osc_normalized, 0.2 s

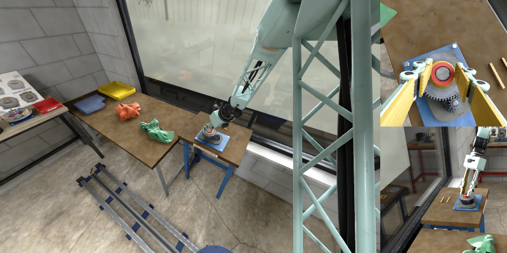R 687 488 944, 26 43 -87, 86 -51 0, 48. Camera 50 254 1595, 61 39 -69, 54 -84 0

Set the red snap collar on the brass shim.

[0.002, 0.001, -0.034, 0.000, 0.000, 0.000, 0.59]
